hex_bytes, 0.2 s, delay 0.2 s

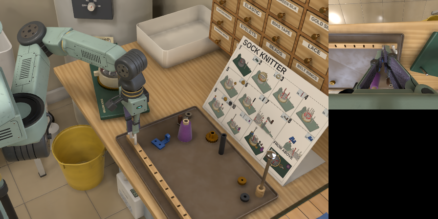R -80 913 899, 0 100 0, -50 0 87, 3. Base. Camera 1016, 1 68 73, 100 -2 0

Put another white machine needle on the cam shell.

7568F463B7F47ED597FFF800800800
